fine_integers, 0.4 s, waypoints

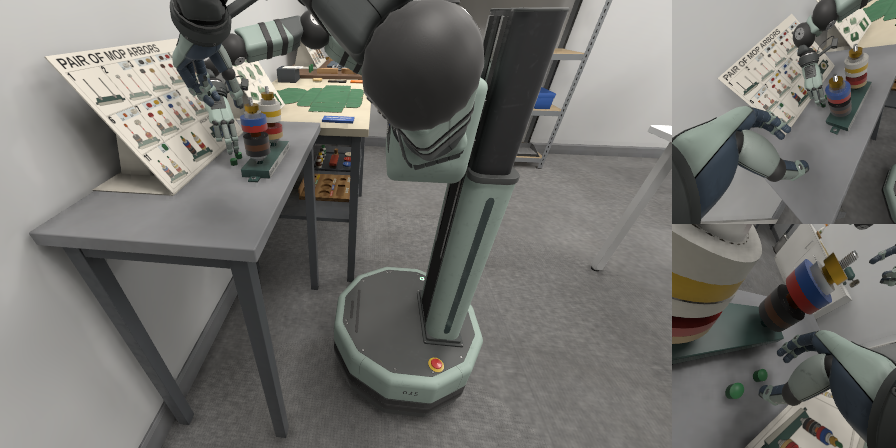R 522 35 871, 1 0 -100, -50 87 0, 46, tips 13 10 105, 20 68 105, 5 69 105, -8 34 55. L 407 261 1036, -15 -30 -94, -91 42 1, 44, tips 13 -11 104, 20 -68 106, 5 -68 105, -8 -34 55. Base. Camera 174 743 1150, 9 -81 -57, -99 -11 0
52178,3506,87077,-8053,30283,41,4594,1259,986,10452,2033,6814,10526,540,6865,10494,-822,3385,5533,40680,26081,103592,15242,-23912,2579,4434,1310,-1092,10432,1963,-6774,10555,486,-6797,10503,-838,-3418,5504,0,0,0

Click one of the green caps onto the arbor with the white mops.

52218,3563,85757,-8073,30246,33,4600,1268,1136,10451,2032,6674,10527,539,6715,10497,-820,3393,5494,40664,26078,103597,15243,-23918,2572,4412,1272,-1042,10459,1961,-6794,10556,532,-6860,10495,-836,-3418,5514,16,4,1
